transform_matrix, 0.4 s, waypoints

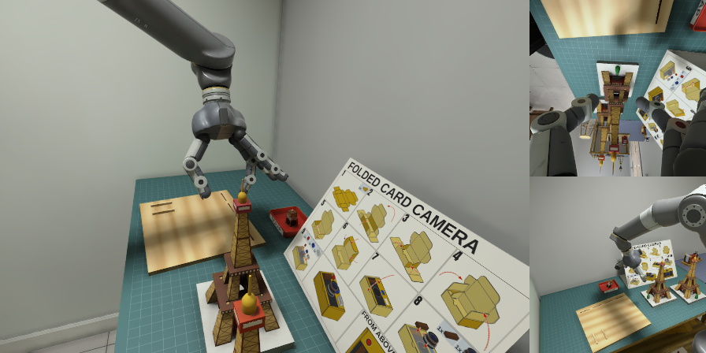R 585 159 219, 2 -42 -91, 100 5 0, 61, tips 0 -43 176, 30 125 157, 0 41 178, -30 122 159. Base. Camera 503 -371 480, 28 87 -40, 96 -28 5
matrix: -0.043 0.999 0.019 0.585 0.906 0.047 -0.421 0.159 -0.422 -0.001 -0.907 0.219; gripper: 0.061; thumb: 0.000 -0.043 0.176; index: 0.030 0.125 0.157; middle: 0.000 0.041 0.178; ring: -0.030 0.122 0.159
base: 0.000 0.000 0.000

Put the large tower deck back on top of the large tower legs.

done
